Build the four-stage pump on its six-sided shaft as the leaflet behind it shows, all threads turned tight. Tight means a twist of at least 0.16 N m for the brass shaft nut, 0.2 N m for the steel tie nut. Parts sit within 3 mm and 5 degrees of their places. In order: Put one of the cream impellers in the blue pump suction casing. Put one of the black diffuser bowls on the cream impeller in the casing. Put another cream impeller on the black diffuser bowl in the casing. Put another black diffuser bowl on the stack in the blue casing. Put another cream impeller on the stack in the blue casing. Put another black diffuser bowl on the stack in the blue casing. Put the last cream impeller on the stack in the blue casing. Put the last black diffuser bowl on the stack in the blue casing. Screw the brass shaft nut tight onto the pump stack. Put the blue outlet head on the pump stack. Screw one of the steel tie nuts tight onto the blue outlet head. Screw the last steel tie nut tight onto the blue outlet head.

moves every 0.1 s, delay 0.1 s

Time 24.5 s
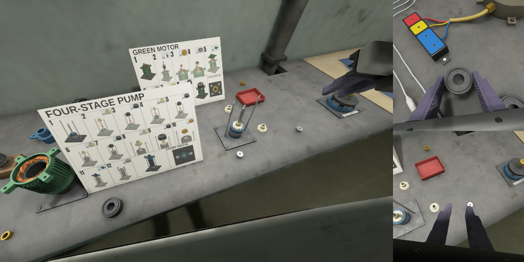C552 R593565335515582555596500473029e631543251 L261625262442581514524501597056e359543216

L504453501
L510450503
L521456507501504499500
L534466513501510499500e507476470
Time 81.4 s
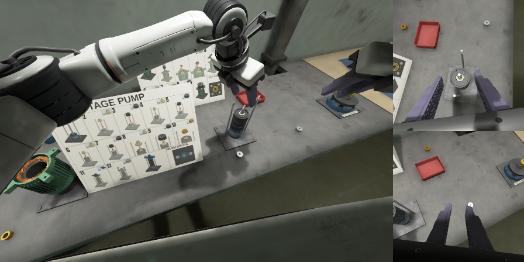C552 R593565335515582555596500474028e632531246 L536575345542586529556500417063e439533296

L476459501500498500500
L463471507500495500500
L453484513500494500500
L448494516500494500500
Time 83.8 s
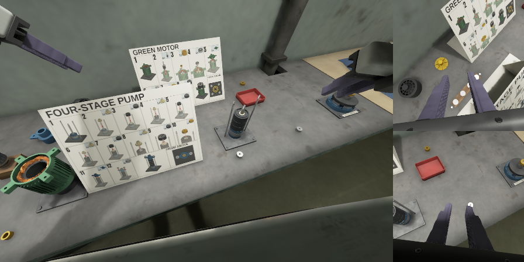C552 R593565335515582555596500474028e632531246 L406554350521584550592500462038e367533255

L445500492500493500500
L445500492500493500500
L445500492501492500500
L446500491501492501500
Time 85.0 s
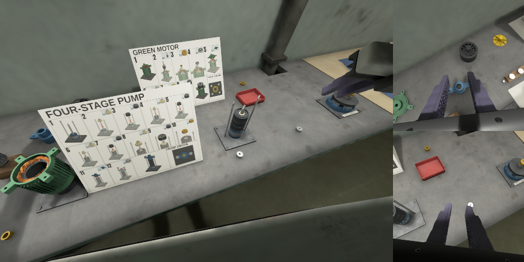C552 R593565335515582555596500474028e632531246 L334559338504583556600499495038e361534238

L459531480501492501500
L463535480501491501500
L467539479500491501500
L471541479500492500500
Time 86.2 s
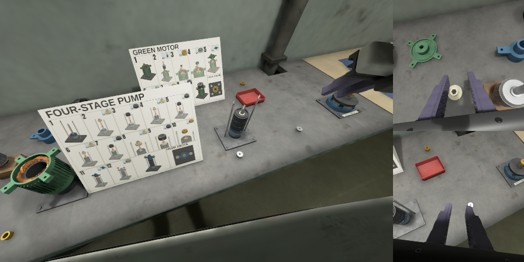C552 R593565335515582555596500474028e632531246 L294610312483581557596500529038e359543222

L495511495
hold
hold
hold
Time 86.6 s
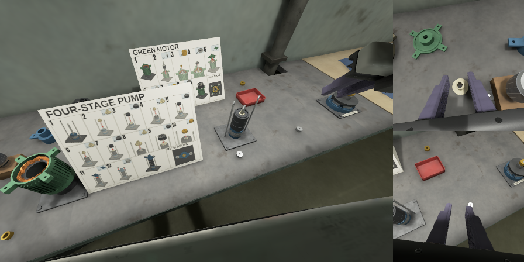C552 R593565335515582555596500473028e632531246 L291616309482581556595499531038e359545223

hold
L500508499499499501500
L500516499499498501500
L500522500500497500500e500503506
L499524500e502507507
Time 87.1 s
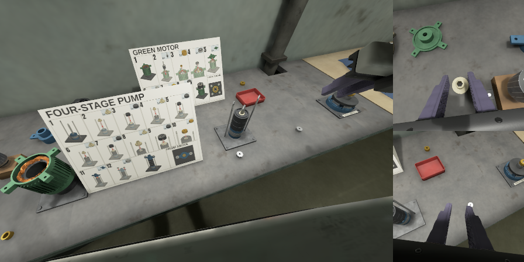C552 R593565335515582555596500473028e632531246 L291619309480581555595501533038e359546223

L499520500e502509507
L500515499
L499506500
L500502500
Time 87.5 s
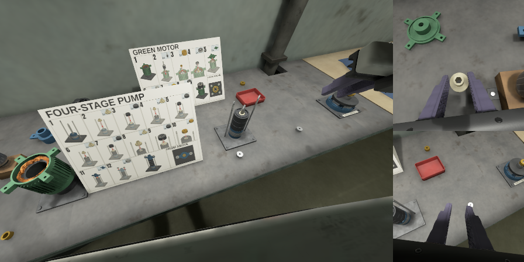C552 R593565335515582555596500474028e632531246 L291627309480581555594500534038e360548226

hold
L500500500500499500462
hold
hold
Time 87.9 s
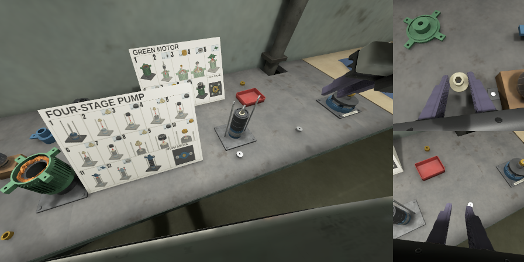C552 R593565335515582555596500473028e632531246 L291628309479581555594500535038e360549226

hold
hold
hold
hold
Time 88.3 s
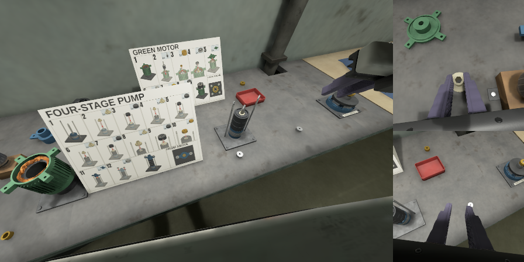C552 R593565335515582555596500473028e632531246 L291628309479581555594500535021e360549226

hold
L500491500
L500481500
L500468500
L501459501500501500500
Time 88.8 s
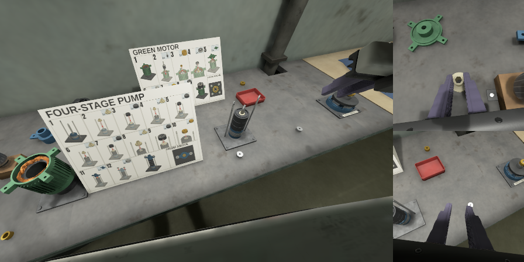C552 R593565335515582555596500473028e632531246 L291622309479581555594500535021e359547224

L504453501
L509451504
L518454510
L527460515
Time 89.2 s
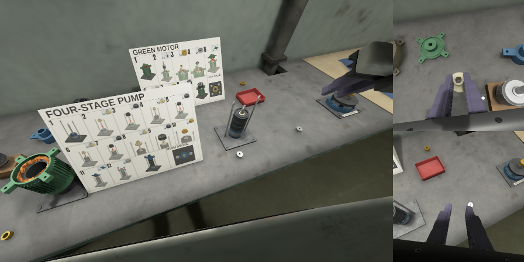C552 R593565335515582555596500473028e632531246 L294602310479581555594501535021e358539218

L534465518500501500500
L537469519
L538470520500501499500
L539471521
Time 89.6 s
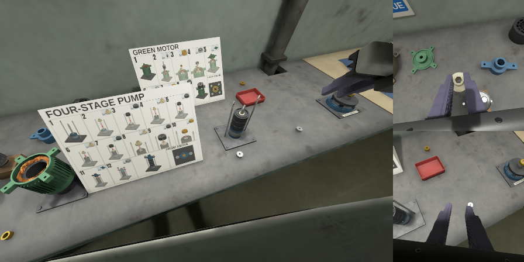C552 R593565335515582555596500473028e632531246 L309586318479581555594501534021e358536214

L541473520500502499500
L542475518
L544477516
L547480515500501500500
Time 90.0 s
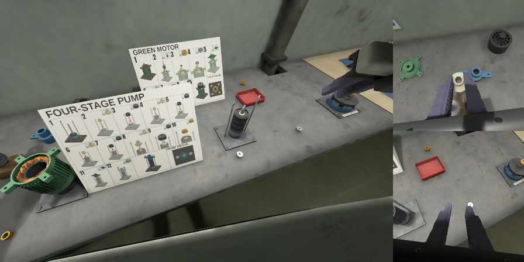C552 R593565335515582555596500473028e632531246 L327574326480581555595501533021e358536216

L549484514
L549487512500501499500
L550490510500502499500
L551492509e500500515
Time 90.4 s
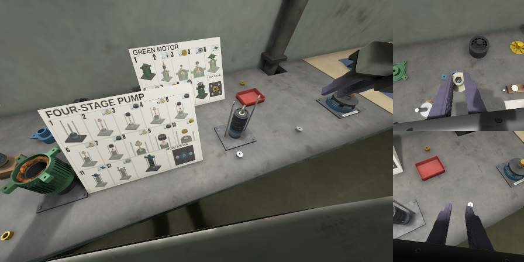C552 R593565335515582555596500473028e632531246 L346568331481581556595501532021e358536221

L552494508e500499518
L553497507499501500500
L552499505
L552500504500502499500
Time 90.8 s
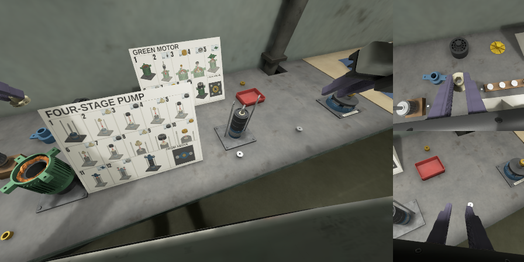C552 R593565335515582555596500473028e632531246 L372565334481581556595501530021e359537229

L550500504
L545500504
L535501503
L524501502
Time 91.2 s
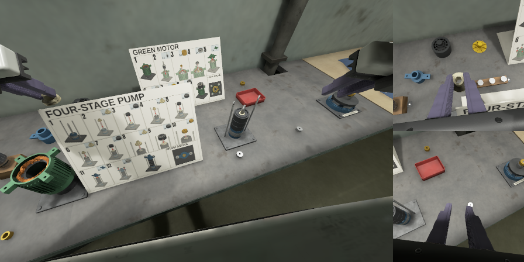C552 R593565335515582555596500473028e632531246 L390565335483581556596500529021e361538240

L512500501500501500500
hold
hold
hold
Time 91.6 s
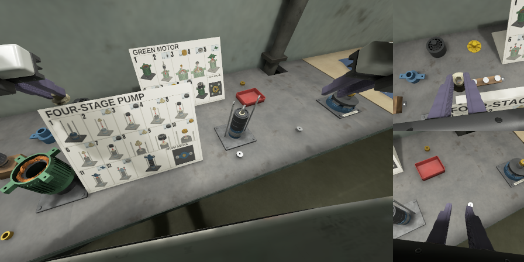C552 R593565335515582555596500474028e632531246 L397565336483581556596500528021e363538244

B500500497
B500500487
B500500473
R501500499 L502500501 B500500459
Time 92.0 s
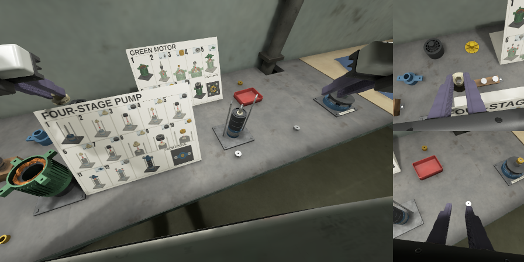C552 R593565335515582555596500473028e632531247 L397565336483581556596500528021e363538243

B500500447
R501500500 B500500438
R501500500 B500500432
L501500500 B500500428
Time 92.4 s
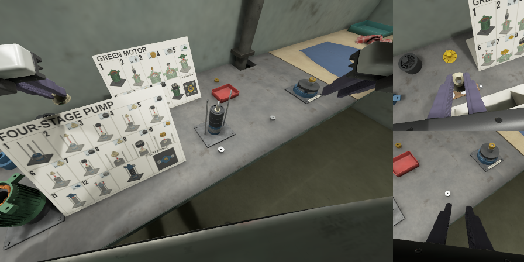C552 R593565335515582555596500474028e631531249 L397565336483581556596500528021e362538241

B500500428
B500500432
B500500438
B500500447
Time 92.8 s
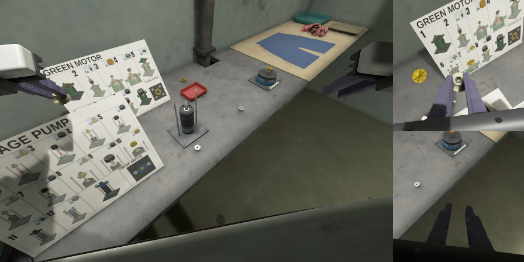C552 R593565335515582555596500474028e632531245 L397565336483581556596501528021e363538245

B500500458
L499499500 B500500471
R499500500 B500500485
R498500501 L498500499
